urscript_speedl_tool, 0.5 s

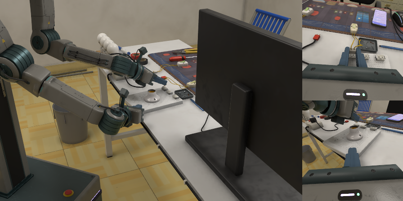R -59 606 1153, 38 23 89, 92 0 -39, 0. L 36 575 1331, 77 50 40, 46 0 -89, 17. Camera 634, -1 45 89, 100 2 0

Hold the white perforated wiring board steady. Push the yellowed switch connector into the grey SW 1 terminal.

speedl(in_tool([0.000, 0.000, 0.000, 0.00, 0.00, 0.00]), a=5) # right
rq_move(254) # right
speedl(in_tool([-0.013, 0.000, 0.008, 0.00, 0.00, 0.00]), a=5) # left
rq_move(255) # left
